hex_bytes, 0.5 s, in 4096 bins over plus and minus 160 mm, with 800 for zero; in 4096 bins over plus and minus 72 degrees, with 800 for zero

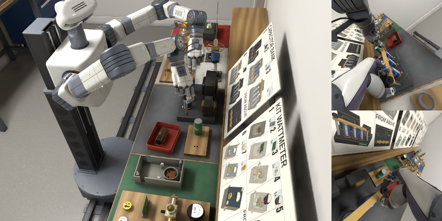R 33 840 953, 0 100 0, 29 0 -96, 45, tips 12 16 125, 25 76 126, 7 77 126, -10 41 59, -22 40 53. L 71 839 1152, 0 100 0, 11 0 99, 46, tips 17 -15 124, 24 -77 126, 6 -76 125, -10 -41 59, -22 -41 53. Base. Camera 986, -5 69 72, 100 7 0

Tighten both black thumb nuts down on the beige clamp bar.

6768A05D17FD7FA5325DA8018268028077F48058008008008017F78397FE7F882F979A3154880380253A5F17F67B380880080080080080080080281283C807811831800800800
